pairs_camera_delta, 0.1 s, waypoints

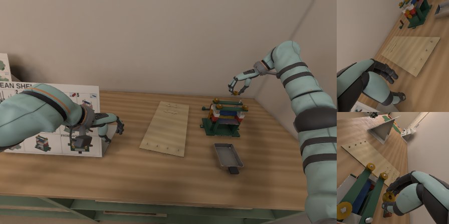R 329 -96 553, -5 78 62, -95 -22 21, 18, tips 13 24 104, 21 55 105, 6 54 105. L -185 80 387, -4 78 63, -44 55 -71, 30, tips 12 -18 105, 20 -61 105, 5 -61 105. Base. Camera 476, 4 -78 -63

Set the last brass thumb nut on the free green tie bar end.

R: position x=+1 y=+0 z=+1 rotation rx=+0.1 ry=+0.3 rz=+0.0 grip=-14 thumb thumb_x=+2 thumb_y=+17 thumb_z=-6 index index_x=-2 index_y=-9 index_z=-3 middle middle_x=-1 middle_y=-9 middle_z=-4 | L: position x=+1 y=+0 z=+0 rotation rx=-0.2 ry=-0.3 rz=-0.6 grip=-1 thumb thumb_x=+0 thumb_y=-1 thumb_z=+0 index index_x=+0 index_y=+0 index_z=+1 middle middle_x=+0 middle_y=+0 middle_z=+0 | base forward=-3 left=-15 turn_left=-1.2
